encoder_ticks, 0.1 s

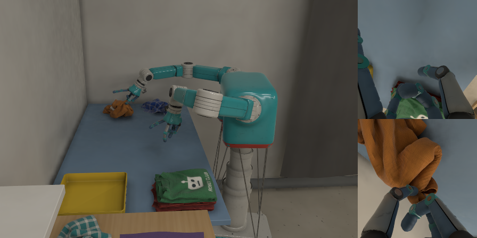R joints 82 48 -70 70 72 -58 -58, 700 -233 118, 56 12 -82, -21 98 0, 4, tips 0 -8 123, -17 0 79, 0 9 123, -98 0 106. L joints 102 80 -88 132 -86 77 -36, 384 271 147, 16 4 -99, -31 -95 -9, 36, tips 0 10 121, 99 0 106, 0 -39 123, 17 0 79. Torso joints 352. Base. Camera 261 1585 786, 6 -92 -38, -100 -8 4
2984,2591,1248,2841,2869,1388,1385,4,0,-8,123,-17,0,79,0,9,123,-98,0,106,3203,2962,1044,3553,1075,2925,1639,36,0,10,121,99,0,106,0,-39,123,17,0,79,352,0,0,2048

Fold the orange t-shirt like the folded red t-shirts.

3019,2598,1250,2904,2847,1357,1455,0,0,0,118,-17,0,80,0,1,119,-98,0,106,3202,2962,1043,3553,1073,2924,1640,36,0,10,121,98,0,106,0,-39,123,17,0,80,353,0,0,2048
